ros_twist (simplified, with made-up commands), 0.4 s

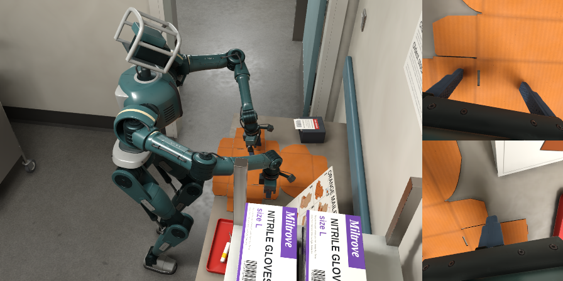R 568 -181 41, -1 0 -100, 8 -100 0, 0. L 482 96 16, 19 -2 -98, -10 -100 0, 110. Base. Camera 606 -1357 1410, -17 72 -67, 98 20 -3

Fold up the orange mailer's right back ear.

right_twist: {linear: {x: 0.011, y: -0.003, z: -0.053}, angular: {x: 0.00, y: 0.00, z: 0.00}}
right_gripper: {position: 0.000}
left_twist: {linear: {x: 0.000, y: 0.000, z: 0.000}, angular: {x: 0.00, y: 0.00, z: 0.00}}
left_gripper: {position: 0.110}
cmd_vel: {linear: {x: 0.000, y: 0.000}, angular: {z: 0.000}}
